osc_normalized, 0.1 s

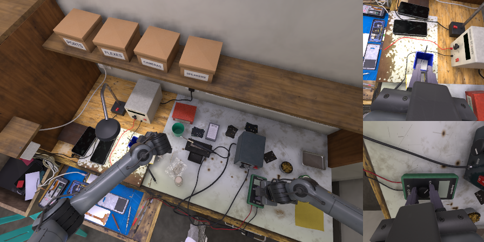R 203 -376 849, 0 0 -100, 97 -23 0, 31. L 475 164 956, 30 52 -80, 87 -50 0, 16. Base. Head -6 66. Camera 219 -6 1749, 41 -4 -91, -10 -99 0

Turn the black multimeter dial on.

[0.000, 0.000, 0.000, 0.000, 0.000, 0.000, 1.00, 0.000, 0.000, 0.000, 0.000, 0.000, 0.000, 0.66, 0.000, 0.000, 0.000, 0.000, 0.000]
